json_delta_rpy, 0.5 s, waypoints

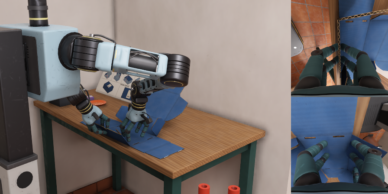R 402 -99 40, 3 25 -97, -99 13 0, 56, tips 19 -36 131, 19 36 132, -19 35 131, -19 -36 131. L 347 31 42, 56 -7 -82, 82 -11 57, 0, tips 19 7 130, 19 -6 130, -19 -4 130, -19 8 130. Base. Camera -605 -1077 611, 71 64 -28, 67 -74 0

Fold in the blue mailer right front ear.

{"right": {"position": {"x": -3.5, "y": 5.2, "z": -2.7}, "rotation": {"roll": 0.3, "pitch": -0.2, "yaw": -0.1}, "thumb": {"thumb_x": 0.0, "thumb_y": -0.3, "thumb_z": 0.7}, "index": {"index_x": 0.0, "index_y": -0.5, "index_z": -1.0}, "middle": {"middle_x": 0.0, "middle_y": 2.0, "middle_z": -1.0}, "ring": {"ring_x": 0.0, "ring_y": -0.7, "ring_z": 0.1}}, "left": {"position": {"x": 0.3, "y": -0.5, "z": 0.2}, "rotation": {"roll": -0.3, "pitch": 0.0, "yaw": -0.2}, "thumb": {"thumb_x": -0.2, "thumb_y": -23.9, "thumb_z": -14.7}, "index": {"index_x": 0.0, "index_y": 32.8, "index_z": -24.9}, "middle": {"middle_x": 0.0, "middle_y": 32.6, "middle_z": -24.9}, "ring": {"ring_x": 0.0, "ring_y": -31.8, "ring_z": -22.9}}}
